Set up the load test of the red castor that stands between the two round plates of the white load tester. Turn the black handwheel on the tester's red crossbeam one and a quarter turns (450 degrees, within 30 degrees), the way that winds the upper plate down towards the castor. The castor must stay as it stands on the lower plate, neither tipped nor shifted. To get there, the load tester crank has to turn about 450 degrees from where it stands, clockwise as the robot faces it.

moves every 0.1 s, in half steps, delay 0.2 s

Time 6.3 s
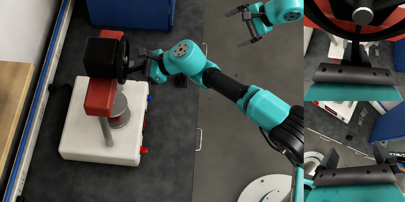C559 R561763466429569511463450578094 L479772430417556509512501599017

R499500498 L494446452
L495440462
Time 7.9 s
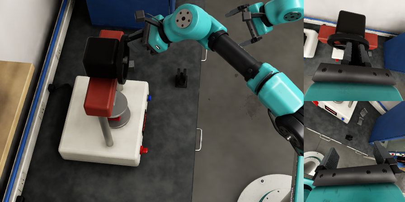C559 R561763466429569512463450578094 L480738437418556509512501599018

L505562536
L503564524
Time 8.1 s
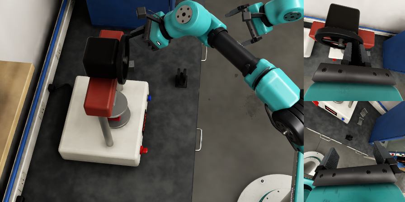C559 R561763466429569511463450578094 L481742443417556509512501599018

L502558512
L500546506
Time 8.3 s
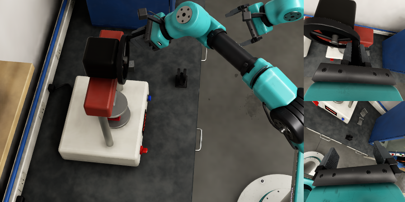C559 R561763466429569511463450578094 L481748446417556510512501599018

L501532502
hold
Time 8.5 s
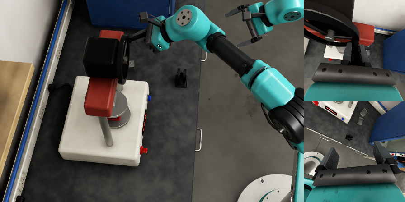C559 R561763466429569511463450578094 L481753447417555510512500599017

hold
hold
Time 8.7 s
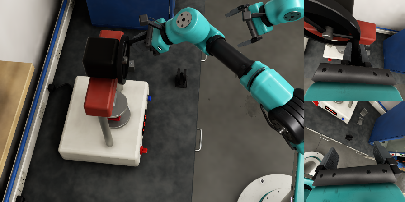C559 R561763466429569511463450578094 L481755448417555510512500599018

L502506501499500498540
L502500501499500498540
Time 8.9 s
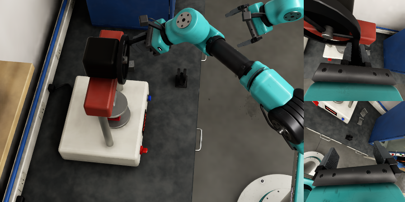C559 R561763466429569511463450578094 L481755448417555510512500599018

L506496500500502500540
L512496498500500500535
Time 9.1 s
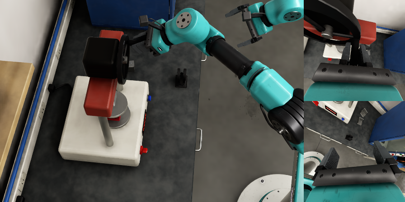C559 R561763466429569511463450578094 L482756448418556510512500599027

L530496495
L550492493
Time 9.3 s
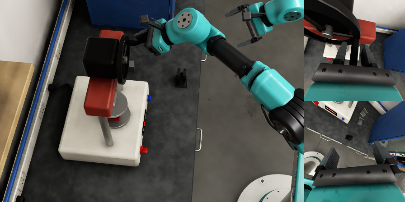C559 R561763466429569511463450578094 L482755447417556510512500599045

L570476489
L583464492
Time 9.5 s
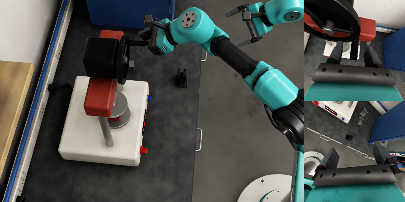C559 R561763466429569511463450578094 L486755447418556510512500599063

L572458491
L541474496
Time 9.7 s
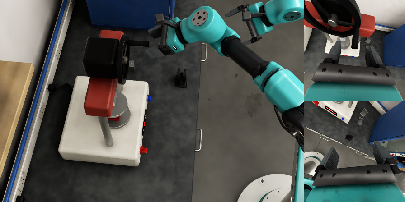C559 R561763466429569511463450578094 L495752446417556510512500599066

L512492498
hold
